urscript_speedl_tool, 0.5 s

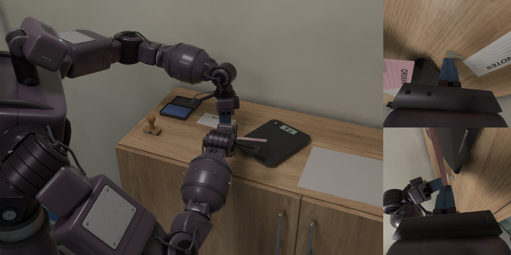R 83 852 1193, 23 50 83, -12 87 -49, 0. L 74 884 1322, 1 98 -18, -5 18 98, 0. Camera 940, -3 56 83, 100 5 0

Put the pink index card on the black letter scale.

speedl(in_tool([0.116, -0.046, 0.114, -0.39, -0.01, -0.01]), a=5) # right
rq_move(255) # right
speedl(in_tool([0.000, 0.000, 0.000, 0.00, 0.00, 0.00]), a=5) # left
rq_move(254) # left
